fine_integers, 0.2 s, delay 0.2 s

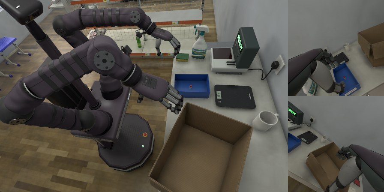R 480 -191 430, 0 0 -100, 100 0 0, 114, tips 15 -24 137, 21 109 141, 4 109 141, -13 110 136, -28 111 118. L 472 179 314, 18 -21 -96, -98 3 -19, 53, tips 15 -10 140, 21 -77 140, 4 -79 140, -12 -81 136, -27 -84 121. Camera 560 -471 882, -24 54 -81, 97 19 -16
48029,-19128,42952,-22211,-22212,-20,11420,1511,-2437,13742,2105,10921,14063,394,10946,14055,-1255,10999,13595,-2808,11108,11815,47186,17939,31421,21400,-22399,4287,5313,1541,-1005,13983,2093,-7710,14011,418,-7926,13988,-1243,-8092,13594,-2736,-8365,12085

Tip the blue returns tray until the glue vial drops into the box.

46104,-20017,42925,-22217,-22206,10,11420,1511,-2436,13742,2106,10920,14064,394,10946,14055,-1255,10998,13595,-2808,11107,11815,50270,18257,22020,20797,-22274,6969,6088,1469,-415,13966,2091,-7998,14082,418,-8021,14060,-1246,-8077,13591,-2737,-8332,12077
